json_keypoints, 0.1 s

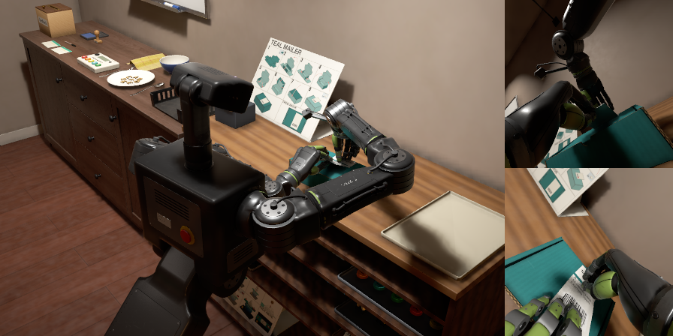R 575 -32 79, 0 0 -100, 96 29 1, 2, tips 15 39 124, 21 55 125, 4 56 125, -12 57 121, -27 59 109. L 499 -37 101, 94 -6 -34, -34 2 -94, 0, tips 16 -40 124, 21 -51 126, 5 -52 125, -12 -47 121, -27 -49 109. Base. Camera -675 -811 878, 64 59 -50, 68 -74 -1
{"right": {"points": [574.4, -32.6, 199.2, 564.6, -35.6, 79.2, 585.3, -29.2, 79.3], "thumb": [14.7, 38.7, 123.8], "index": [20.7, 54.9, 124.5], "middle": [4.2, 55.9, 124.6], "ring": [-12.3, 56.9, 121.4], "little": [-27.3, 59.2, 109.4]}, "left": {"points": [386.1, -29.8, 142.2, 495.4, -36.4, 92.0, 502.2, -36.9, 110.8], "thumb": [15.5, -40.5, 123.8], "index": [20.7, -51.0, 125.8], "middle": [4.6, -51.5, 125.1], "ring": [-11.9, -46.8, 120.7], "little": [-27.2, -48.7, 109.4]}, "base": [0.0, 0.0, 0.000]}

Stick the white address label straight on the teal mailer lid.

{"right": {"points": [574.1, -32.6, 190.3, 561.0, -36.9, 70.4, 585.8, -29.3, 70.2], "thumb": [14.8, 36.4, 124.8], "index": [20.9, 56.2, 125.1], "middle": [4.2, 56.7, 125.1], "ring": [-12.3, 57.1, 121.4], "little": [-27.4, 59.3, 109.4]}, "left": {"points": [386.4, -30.0, 142.9, 495.7, -36.7, 92.7, 502.5, -37.2, 111.6], "thumb": [18.0, -53.4, 118.9], "index": [20.1, -42.5, 121.9], "middle": [4.7, -47.4, 123.1], "ring": [-12.2, -46.9, 121.4], "little": [-27.2, -48.6, 109.4]}, "base": [-0.1, 0.0, 0.000]}
